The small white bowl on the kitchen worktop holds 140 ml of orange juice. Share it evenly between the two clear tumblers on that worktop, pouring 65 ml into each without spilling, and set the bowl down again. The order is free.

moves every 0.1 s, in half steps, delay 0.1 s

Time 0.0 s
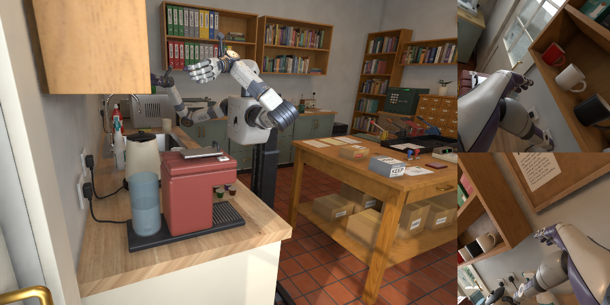C518 R388513622520518404412459474096t515488623i521606624m504606625r487607622l472604602e428585710 L463499487407525472470496595096t515512623i521394624m504394625r487393622l472396602e555538492

hold
B500502500
B500506500
B500512500
B500519500
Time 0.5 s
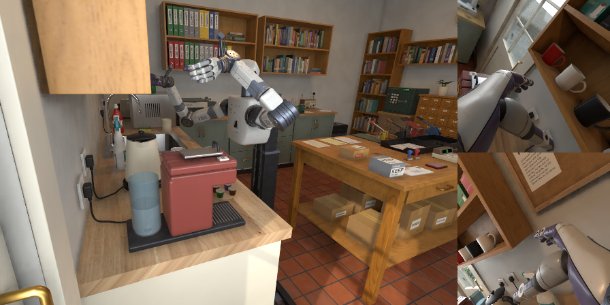C518 R388513620520518404412459474096t515488623i521606624m504606625r487607622l472604602e429585708 L464499486407525472470496595096t515512623i521394624m504394625r487393622l472396602e556538490

B500526500
B500532500
B500537500
B500542500
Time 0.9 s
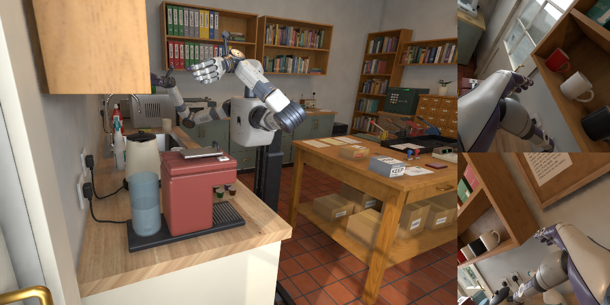C518 R394513608520518404412459474096t515488623i521606624m504606625r487607622l472604602e434585696 L469499473407525472470496595096t515512623i521394624m504394625r487393622l472396602e561538478

B500547500
B500552500
B500556500
B500560500
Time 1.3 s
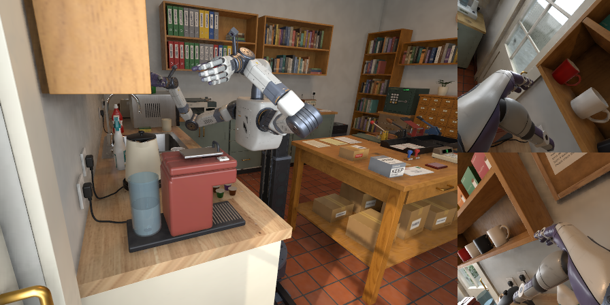C518 R404513585520518404412459474096t515488623i521606624m504606625r487607622l472604602e443585675 L479499450407525472470496595096t515512623i521394624m504394625r487393622l472396602e570538458

B500564501
B500567501
B500569500
B500571500
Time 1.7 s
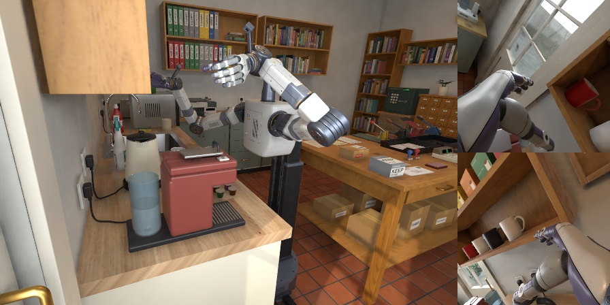C518 R414513561521518404412459474096t515488623i521606624m504606625r487607622l472604602e454585649 L490499427407525472470496595096t515512623i521394624m504394625r487393622l472396602e581538432

B500573500
B500573500
B500574500
B500573500
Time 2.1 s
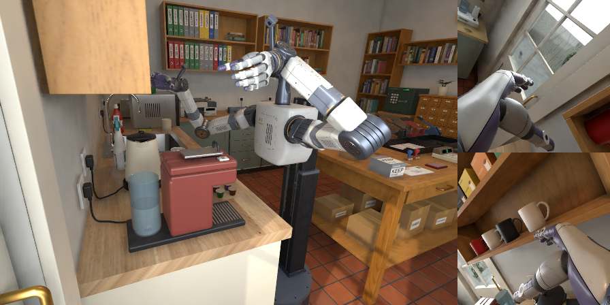C518 R427513532521518404412459474096t515488623i521606624m504606625r487607622l472604602e467585620 L503499398407525472470496595096t515512623i521394624m504394625r487393622l472396602e594538403

B500574500
B500572500
B500569500
B500567500
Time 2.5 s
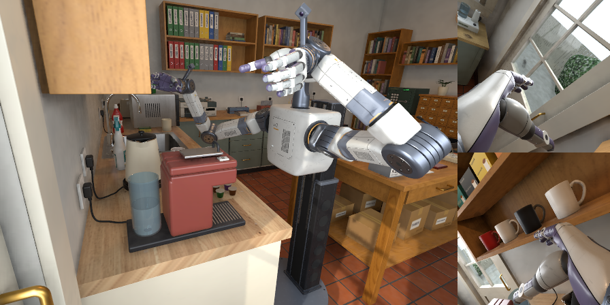C518 R440513503521518404412459474096t515488623i521606624m504606625r487607622l472604602e480585591 L516499369407525472470496595096t515512623i521394624m504394625r487393622l472396602e607538374

B500564501
B500560501
B500557500
B500553500
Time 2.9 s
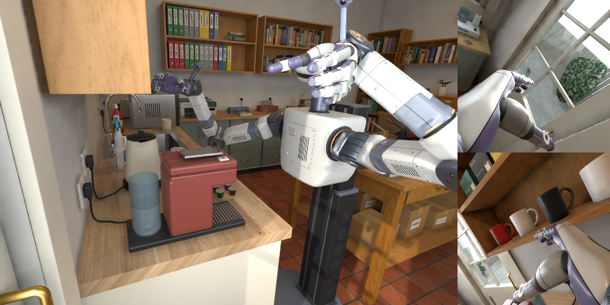C518 R451513479521518404412459474096t515488623i521606624m504606625r487607622l472604602e490585567 L526499345407525472470496595096t515512623i521394624m504394625r487393622l472396602e618538350

B500549500
B500544500
B500538500
B500532500
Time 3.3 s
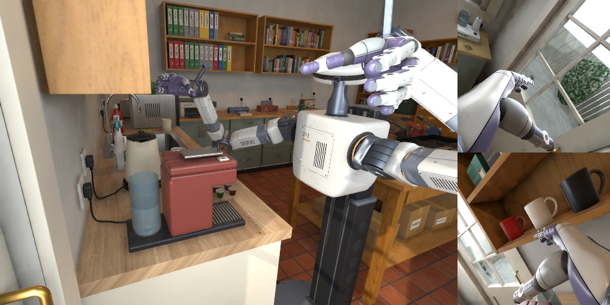C518 R459513461521518404412459474096t515488623i521606624m504606625r487607622l472604602e498585549 L534499327407525472470496595096t515512623i521394624m504394625r487393622l472396602e626538332

B500526500
B500520500
B500514500
B500508500
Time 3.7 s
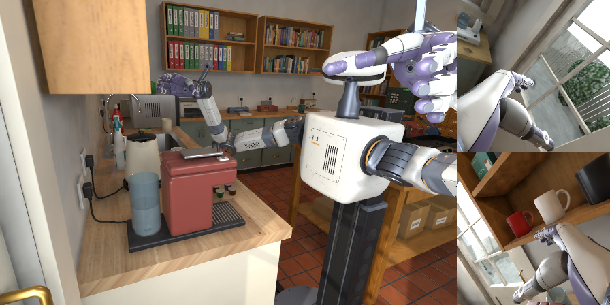C518 R462513453521518404412459474096t515488623i521606624m504606625r487607622l472604602e502585541 L538499318407525472470496595096t515512623i521394624m504394625r487393622l472396602e629538324

hold
hold
hold
hold
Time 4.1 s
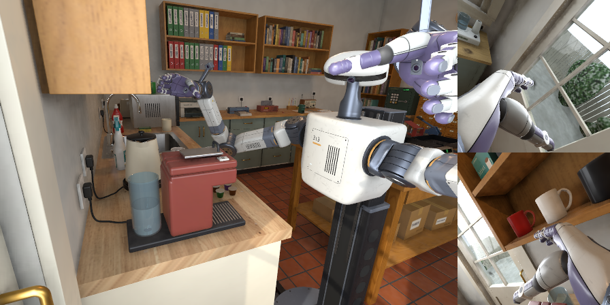C518 R462513453521518404412459474096t515488623i521606624m504606625r487607622l472604602e502585540 L538499318407525472470496595096t515512623i521394624m504394625r487393622l472396602e630538323

hold
R499504508502502499500
R498512524505506496500
R494524548508512494500
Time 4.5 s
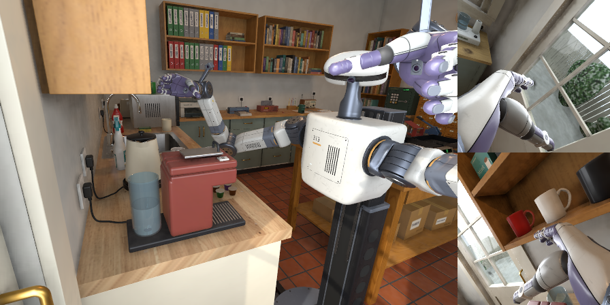C518 R462514454519519404412461475096t515488623i521606624m504606625r487607622l472604602e503585542 L538499318407525472470496595096t515512623i521394624m504394625r487393622l472396602e630538323

R491534570511516491500
R488544590517520489500
R489552600519522488500
R487554604520524487500
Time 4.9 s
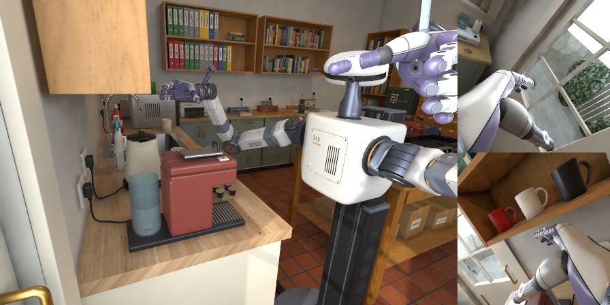C518 R460522470508527404406469483096t515488623i521606624m504606625r487607622l472604602e512584558 L538499318407525472470496595096t515512623i521394624m504394625r487393622l472396602e630538323

R487554604519524485500e564492577
R485552605519526485500e563492565
R484556603520526487500e559498553
R485554602522524486500e553502542
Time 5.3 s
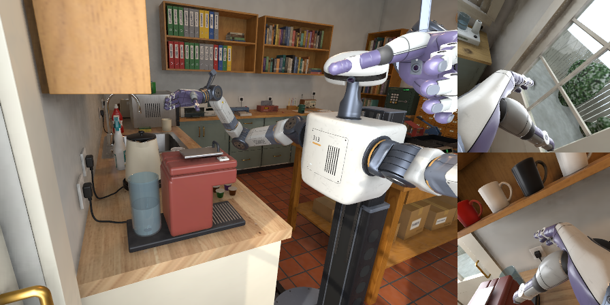C518 R456533491495539408402479497096t515488623i521606624m504606625r487607622l472604602e525583571 L538499318407525472470496595096t515512623i521394624m504394625r487393622l472396602e630538323

R485556602522524486500e542508528
R484554603520524487500
R484556603520526487500
R482556605520526487500
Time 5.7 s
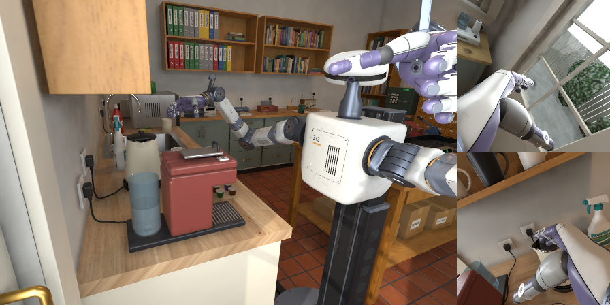C518 R453545512484552416401488511096t515488623i521606624m504606625r487607622l472604602e533587576 L538499318407525472470496595096t515512623i521394624m504394625r487393622l472396602e630538323

R484554603521526484500
R484554603521526484500
R484556603520524487500
R482558605520524487500
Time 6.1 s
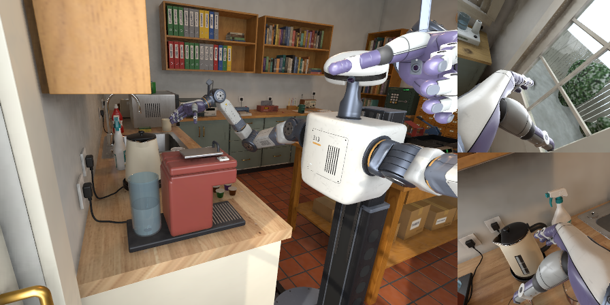C518 R450556532476564427404495527096t515488623i521606624m504606625r487607622l472604602e537589577 L538499318407525472470496595096t515512623i521394624m504394625r487393622l472396602e630538323

R482558605520526487500
R483554602521526484500
R483554602521526484500
R483554602522526486500
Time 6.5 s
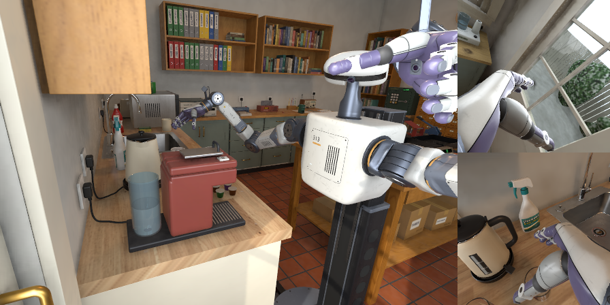C518 R446567553472576441409500542096t515488623i521606624m504606625r487607622l472604602e541589579 L538499318407525472470496595096t515512623i521394624m504394625r487393622l472396602e630538323

R483556602520526487500
R483556602520526487500
R483556599520524487500e504494505
R484552593520524487500
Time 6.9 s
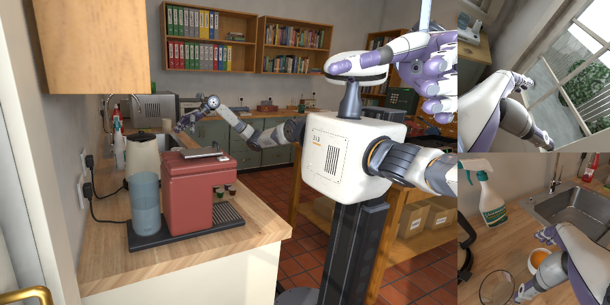C518 R443578574471585457418501557096t515488623i521606624m504606625r487607622l472604602e543588581 L538499318407525472470496595096t515512623i521394624m504394625r487393622l472396602e630538323

R485546585517522489500
R489536567514518492500
R491526547511512494500
R494514525
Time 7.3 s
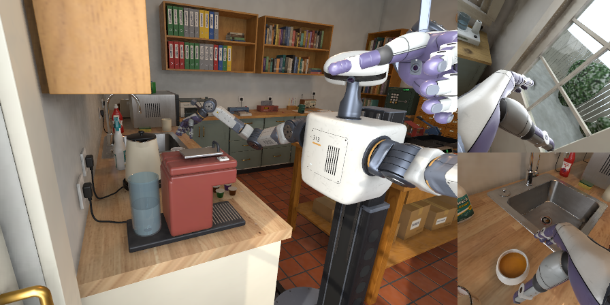C518 R440586589472591469426500567096t515488623i521606624m504606625r487607622l472604602e543586582 L538499318407525472470496595096t515512623i521394624m504394625r487393622l472396602e630538323

hold
R500500500500502500500
hold
hold
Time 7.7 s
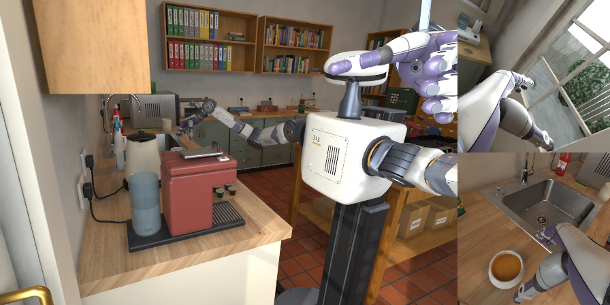C518 R440587590472591470427500568096t515488623i521606624m504606625r487607622l472604602e543586582 L538499318407525472470496595096t515512623i521394624m504394625r487393622l472396602e630538323

hold
R496510495
R493524488
R486544478
R481558472
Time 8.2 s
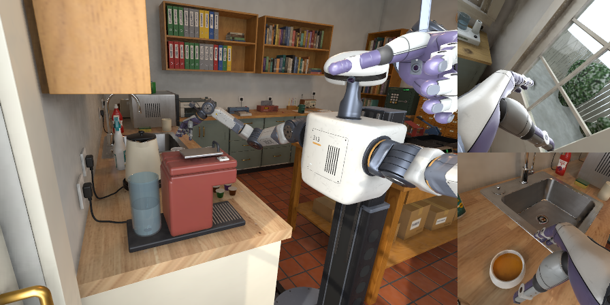C518 R439590588472591470427500568096t515488623i521606624m504606625r487607622l472604602e544587581 L538499318407525472470496595096t515512623i521394624m504394625r487393622l472396602e630538323

R480566470
R481566472e500526487
R482562476e497524487
R484556479e497520490
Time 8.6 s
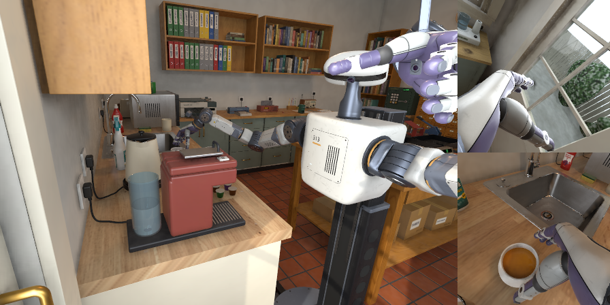C518 R435602583472591470427500568096t515488623i521606624m504606625r487607622l472604602e544592579 L538499318407525472470496595096t515512623i521394624m504394625r487393622l472396602e630538323

R486542485e497514492
R490530490
R495516494
hold
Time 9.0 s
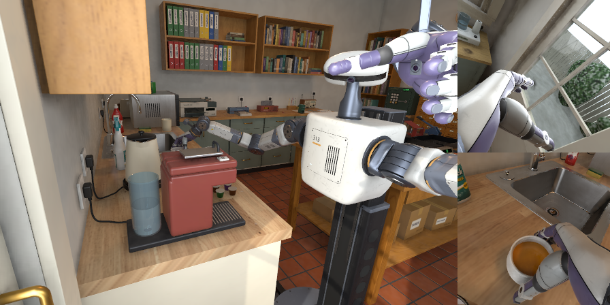C518 R432610580472591470427500568096t515488623i521606624m504606625r487607622l472604602e543594578 L538499318407525472470496595096t515512623i521394624m504394625r487393622l472396602e630538323

R500500500
Rt500505501m500495500r500495500l500497502
hold
Rm500495500r500495500l500497502
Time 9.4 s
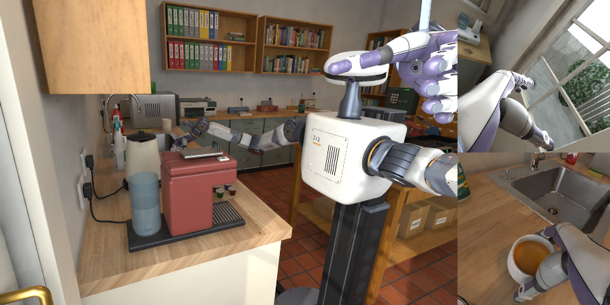C518 R432610580472591470427500568096t515492624i521606624m504603625r488603622l472602603e543594578 L538499318407525472470496595096t515512623i521394624m504394625r487393622l472396602e630538323

Rt500506500m500495500r500495500l500496502
Rt500506500m500495500r500495500
Rt500506500m500495500r500495500l500497502
Rt500506500m500495500r500495500
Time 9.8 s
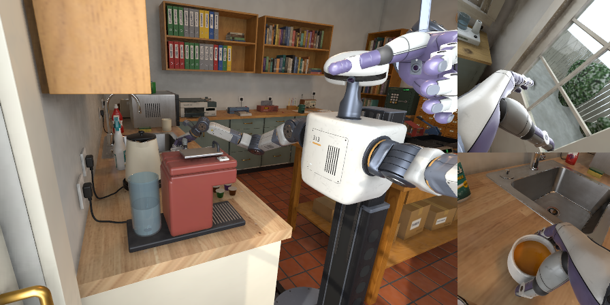C518 R432610580472591470427500568089t515498624i521606624m504598625r488597622l472598605e543594578 L538499318407525472470496595096t515512623i521394624m504394625r487393622l472396602e630538323

Rt500503500i500499500m500499500r500499500
Rt500517501i500492502m500496500r500501500
Rt501532499i499484504m500492500
Rt502542496i499480504m500487500
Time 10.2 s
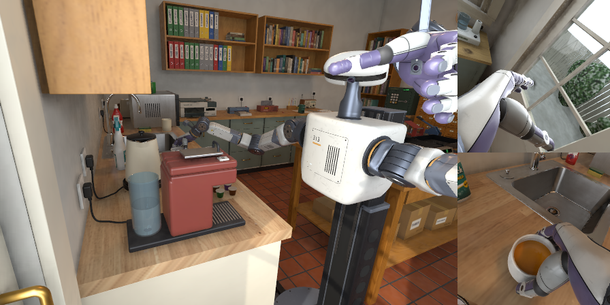C518 R433610580472591470427500568083t516502625i521601625m504598625r488596622l472596607e544594578 L538499318407525472470496595096t515512623i521394624m504394625r487393622l472396602e630538323

R500500500m500485500
Rt502541493i500481503m501483499r500497500l500499500
hold
Rt501541493
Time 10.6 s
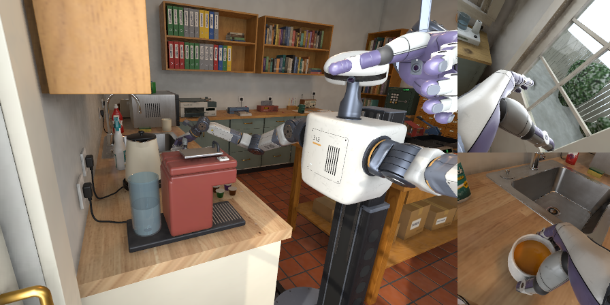C518 R433610580472591469427500568080t516502625i521599626m504597625r488594622l473592608e543594578 L538499318407525472470496595096t515512623i521394624m504394625r487393622l472396602e630538323

hold
hold
R500498500
R500492500
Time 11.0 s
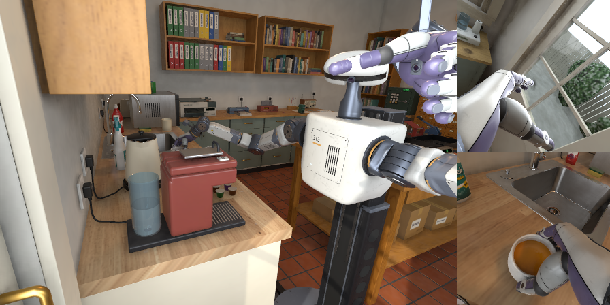C518 R433610580472591469427500568080t516502624i521599626m504597625r488594622l473592608e543594578 L538499318407525472470496595096t515512623i521394624m504394625r487393622l472396602e630538323

R500480500502498499500
R500464500503496500500
R500444500504494499500
R500426500504492499500
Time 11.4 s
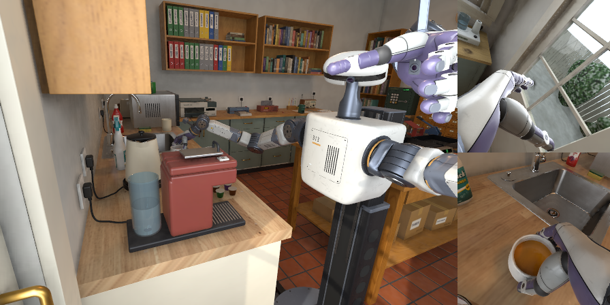C518 R432603580473592470425500566080t514503624i521598626m504597625r488594622l473592608e542590579 L538499318407525472470496595096t515512623i521394624m504394625r487393622l472396602e630538323

R500412500506490498500
R502410496506488498500e481446512
R504418492508484497500t504541494i499484503e485450509
R507428487509480495500
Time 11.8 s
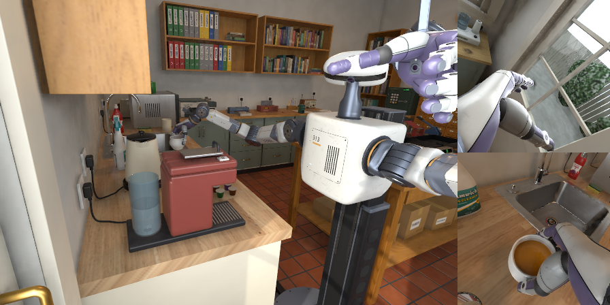C518 R433589579477593472420498560080t514503624i522599626m504597625r488594622l473592608e539580582 L538499318407525472470496595096t515512623i521394624m504394625r487393622l472396602e630538323

R513444480512478496500
R518458474514476495500
R523476467515472493500
R525488460515470493500
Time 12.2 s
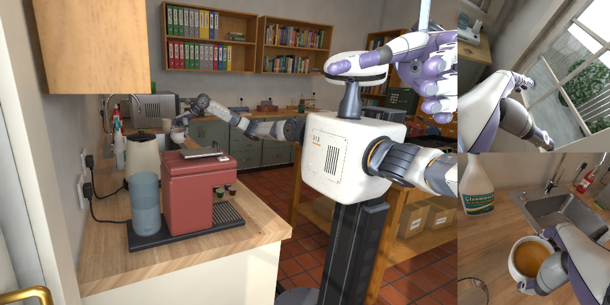C518 R436580575485596477411497546080t515503624i521599626m504597625r488594622l473592608e538574583 L538499318407525472470496595096t515512623i521394624m504394625r487393622l472396602e630538323

R527496459517468492500
R528496458517468492500
R527496459515470493500
R525496460514472495500
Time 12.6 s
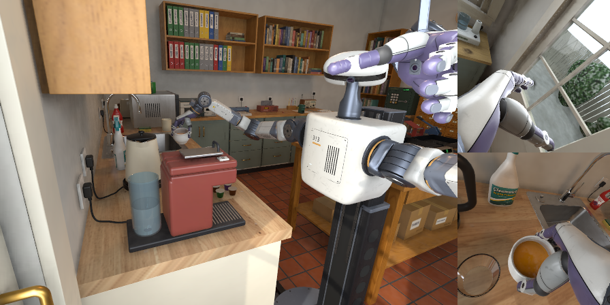C518 R442580567494599486403497525080t515503625i521599626m504597625r488594622l473592608e539574584 L538499318407525472470496595096t515512623i521394624m504394625r487393622l472396602e630538323

R521498468512476493500t505541494i498484503
R518496474511480494500
R511496481508486497500
R509498488503492498500
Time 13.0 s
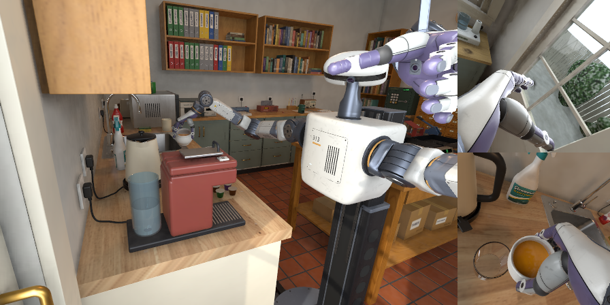C518 R445580562499600493401499511080t517502625i521599626m504596625r488594622l473592608e539573584 L538499318407525472470496595096t515512623i521394624m504394625r487393622l472396602e630538323

hold
R503498498t501542493i499485502
hold
hold
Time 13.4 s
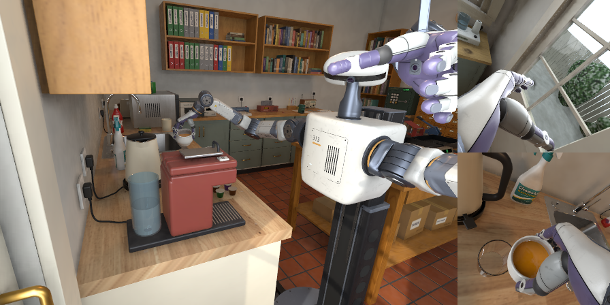C518 R446580561500600493401500510081t516502624i520599626m504596625r488594622l473592608e539573584 L538499318407525472470496595096t515512623i521394624m504394625r487393622l472396602e630538323

hold
Rm500486500
hold
hold
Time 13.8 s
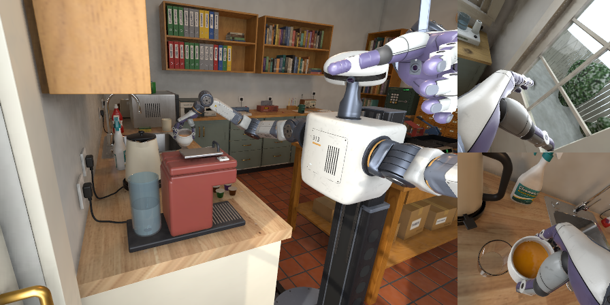C518 R446580561500600493401500510081t516501624i520599626m503595626r488594622l473592608e539573584 L538499318407525472470496595096t515512623i521394624m504394625r487393622l472396602e630538323

hold
hold
hold
hold
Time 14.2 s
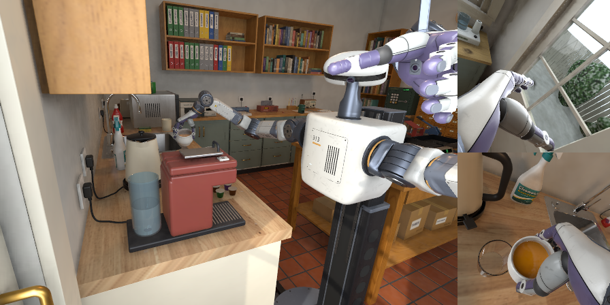C518 R446580561500600493401500510081t516501624i520599626m503595626r488594622l473593608e539573584 L538499318407525472470496595096t515512623i521394624m504394625r487393622l472396602e630538323

hold
hold
Rt501543493i500486502
R500498497503500500500
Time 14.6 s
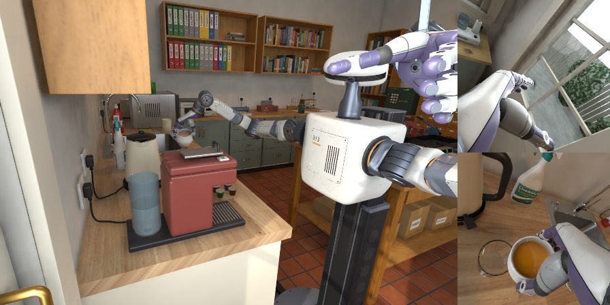C518 R446580561500600493401500510081t516501624i520599626m503595626r488594622l473593608e539573584 L538499318407525472470496595096t515512623i521394624m504394625r487393622l472396602e630538323

R499502493508500501500
R501504489514500499500
R502508483516500498500
R502508483516500498500
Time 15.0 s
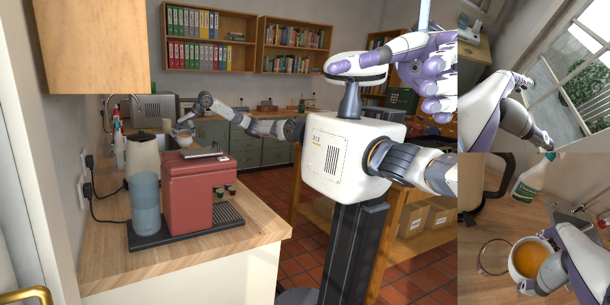C518 R446581560500600501401500510081t514502624i521599626m503596626r488594622l473593608e539570584 L538499318407525472470496595096t515512623i521394624m504394625r487393622l472396602e630538323

R503508485517500499500
R501502489517500499500
R501498492516500498500
R500496497516500498500
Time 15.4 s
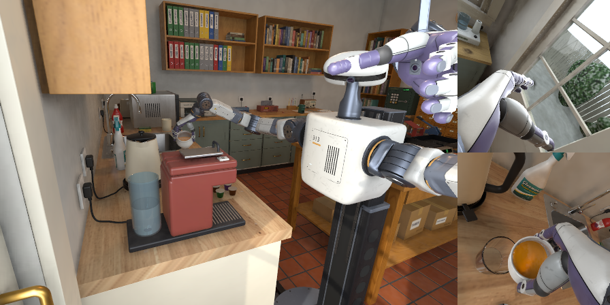C518 R446583558501599512401500510081t514502624i521599626m503596626r488594622l473593608e538565585 L538499318407525472470496595096t515512623i521394624m504394625r487393622l472396602e630538323

R502498499517500499500
R502500499517498499500
R500502497516500498500
R500500500516500498500
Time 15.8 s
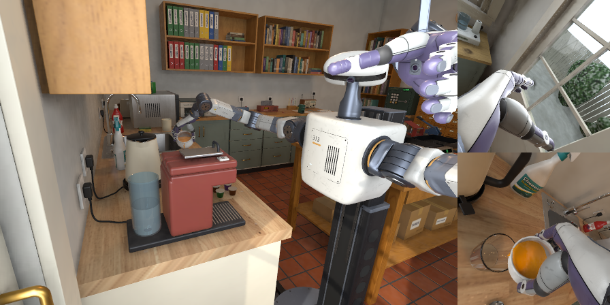C518 R446583558502597524400500510081t514502624i521599626m503596626r488594622l473594608e538560585 L538499318407525472470496595096t515512623i521394624m504394625r487393622l472396602e630538323

R500502500516500498500
R501502502517500499500
R501500502517500499500t504543493i499487502m501486499
R502496499516500498500
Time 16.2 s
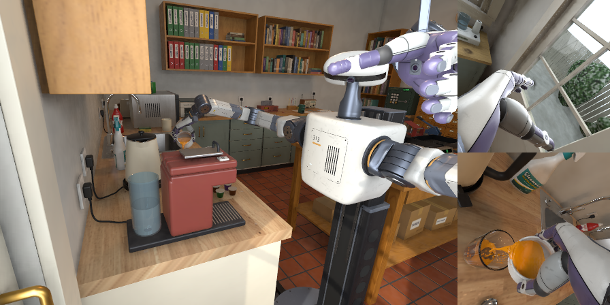C518 R446584559503594534400500510081t515502624i521599626m504596626r488594622l473594608e537555585 L538499318407525472470496595096t515512623i521394624m504394625r487393622l472396602e630538323

R502498499516500498500
R500498497516500498500
R500498497517500499500
R499498496517500499500
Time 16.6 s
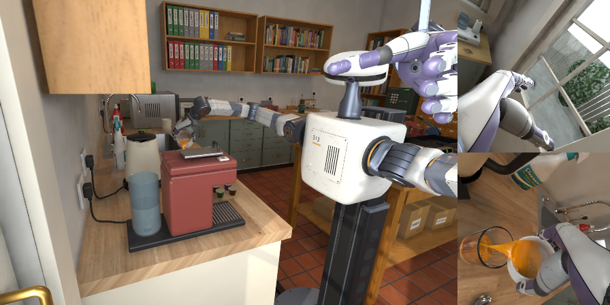C518 R446584559505589545400500510081t516502624i521599626m504595626r488594622l473594608e536547583 L538499318407525472470496595096t515512623i521394624m504394625r487393622l472396602e630538323

R501498494516500498500
R501498494516500498500
R501498494517500499500
R499500493513500500500
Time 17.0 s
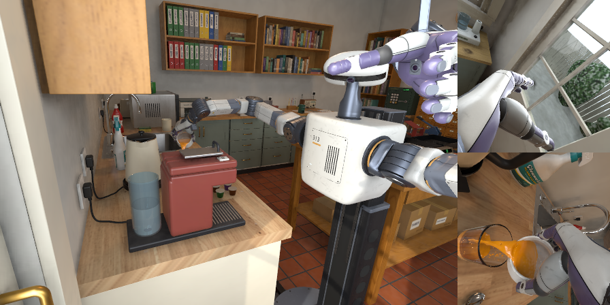C518 R446584558506584554401500510081t516501624i521599626m504595626r488594622l473594608e534540581 L538499318407525472470496595096t515512623i521394624m504394625r487393622l472396602e630538323

R499498493500500500500t501544493
R500496497486500501500
R501496502474500502500
R501496504467500503500
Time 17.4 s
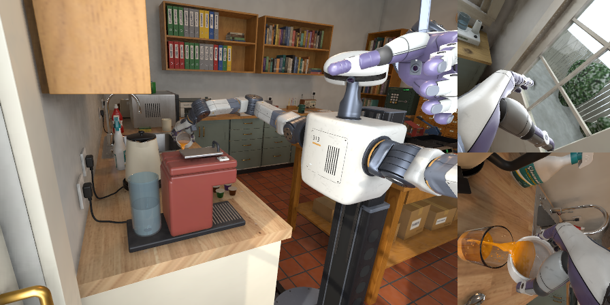C518 R446584557505589546401500510081t515502624i521599626m504596626r488594622l473594608e534542582 L538499318407525472470496595096t515512623i521394624m504394625r487393622l472396602e630538323

R502494506465500504500
R501492504464500505500
R501486504464500505500
R502480506464500503500
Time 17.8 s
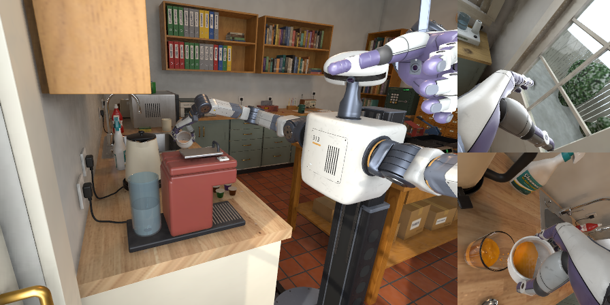C518 R446583558502597526401499510081t515502624i521599626m504596626r488594622l473594608e537558585 L538499318407525472470496595096t515512623i521394624m504394625r487393622l472396602e630538323

R502480506464500503500
R501484504470500503500
R501490502481500502500
hold
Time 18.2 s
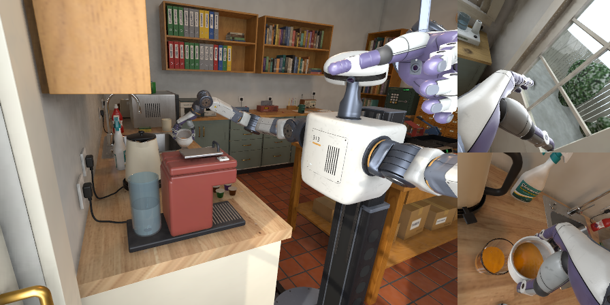C518 R446580558501600506400500510081t515502624i521599626m504596626r488594622l473594608e538568584 L538499318407525472470496595096t515512623i521394624m504394625r487393622l472396602e630538323

Rt503544493i499488502
hold
hold
hold
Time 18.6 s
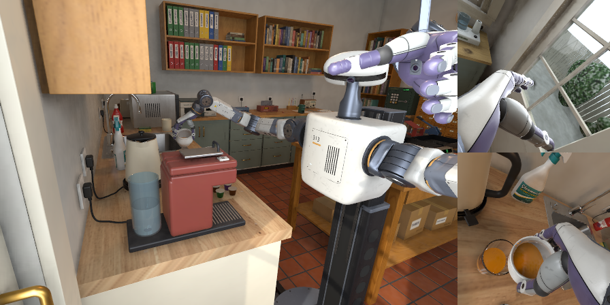C518 R446580558501600505400500510081t515502624i521599626m504596626r488594622l473594608e538568584 L538499318407525472470496595096t515512623i521394624m504394625r487393622l472396602e630538323

hold
hold
hold
hold
